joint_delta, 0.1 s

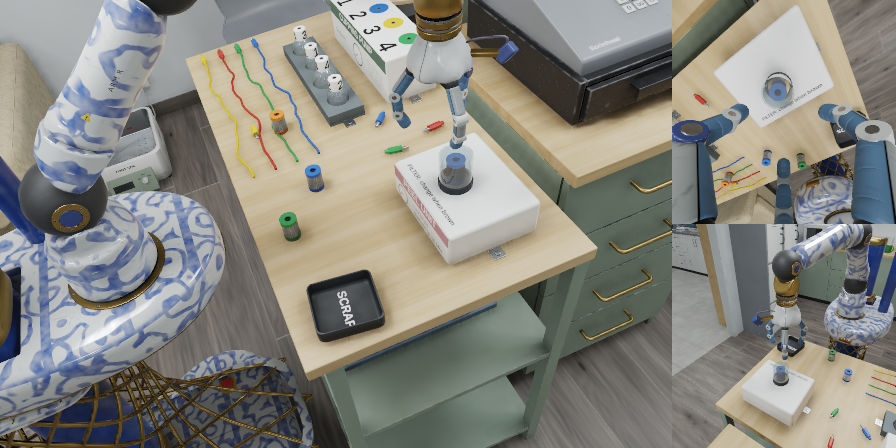R joints -7 39 -25 68 16 77 136, 609 -72 1060, 0 0 -100, -89 -45 1, 88, tips 0 -53 147, 45 26 147, -45 26 147. Torso joints 552. Base. Camera 283 -675 1608, 14 66 -74, 92 -37 -15

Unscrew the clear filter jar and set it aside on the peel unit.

R488557457453545504725501t500500500i501501500m499501500 B500500500
